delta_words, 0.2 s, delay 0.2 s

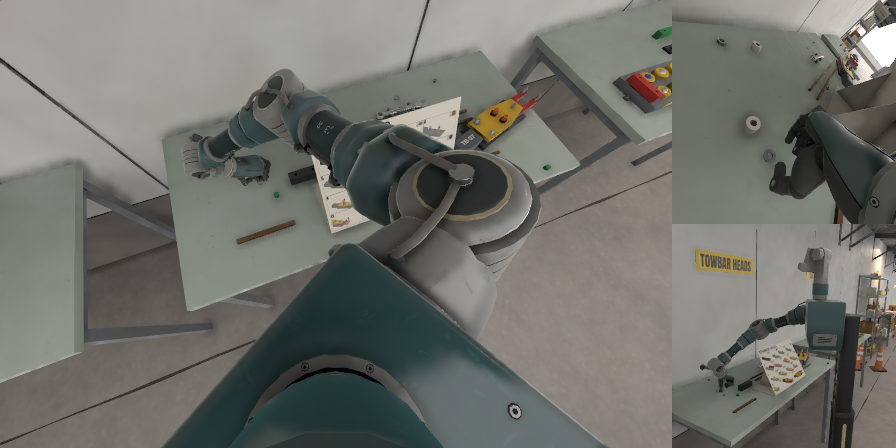R -259 700 432, 2 100 -1, 82 -1 57, 18, tips 17 23 107, 17 70 108, 6 43 74, -10 40 66, -21 39 59. Base. Head -49 69. Camera 732, 0 93 36, 100 0 0

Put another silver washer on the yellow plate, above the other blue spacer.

R left 1 down 13 away 2 ccw 1i500500500m500500500r500500500l500500499 B500500500 E500500
